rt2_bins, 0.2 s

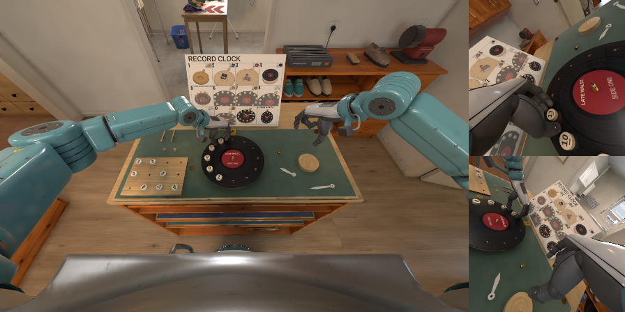R 472 -234 176, 0 0 -100, 86 51 1, 47, tips 15 5 124, 15 89 124, 6 43 74. L 556 56 53, 1 -1 -100, -64 77 -1, 35, tips 15 -19 125, 24 -69 126, 6 -69 126. Base. Head 0 55. Camera 121 0 552, 57 0 -82, 0 -100 0

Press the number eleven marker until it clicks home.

0 128 128 128 128 128 128 131 128 128 128 128 128 128 128 128 128 131 125 136 126 125 126 168 128 126 128 128 128 128 128 128 128 128 128 128 128 128
